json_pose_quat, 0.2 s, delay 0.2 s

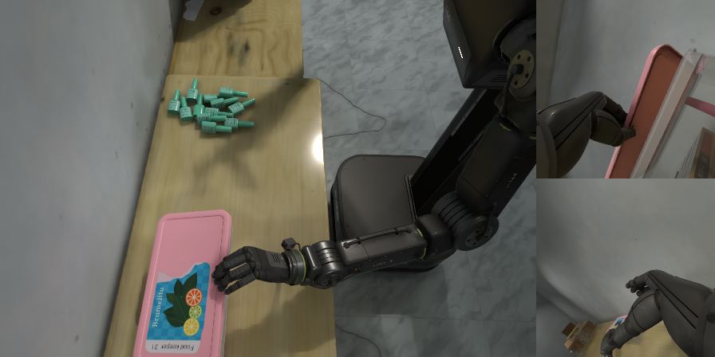R 480 -53 356, -11 99 4, 99 11 1, 81, tips 13 -10 103, 18 89 104, 3 90 105, -11 90 102, -24 88 86. L 574 466 126, 87 42 -25, -37 22 -90, 0, tips 14 -34 104, 18 -46 105, 4 -45 104, -10 -42 102, -23 -44 92. Camera 492 632 777, 0 -50 -87, -100 -3 1
{"right": {"position": [0.480, -0.053, 0.356], "rotation": [0.536, -0.457, -0.519, -0.485], "gripper": 0.081, "thumb": [0.013, -0.010, 0.103], "index": [0.018, 0.089, 0.104], "middle": [0.003, 0.090, 0.105], "ring": [-0.011, 0.090, 0.102], "little": [-0.024, 0.088, 0.086]}, "left": {"position": [0.574, 0.466, 0.126], "rotation": [0.568, -0.584, 0.534, -0.225], "gripper": 0.000, "thumb": [0.014, -0.034, 0.104], "index": [0.018, -0.046, 0.105], "middle": [0.004, -0.045, 0.104], "ring": [-0.010, -0.042, 0.102], "little": [-0.023, -0.044, 0.092]}}

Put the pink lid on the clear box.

{"right": {"rotation": [0.535, -0.456, -0.519, -0.485]}, "left": {"position": [0.571, 0.467, 0.122], "rotation": [0.537, -0.596, 0.564, -0.194], "gripper": 0.003, "thumb": [0.013, -0.032, 0.104], "index": [0.013, -0.049, 0.105], "middle": [0.004, -0.048, 0.104], "ring": [-0.010, -0.044, 0.102], "little": [-0.023, -0.047, 0.092]}}
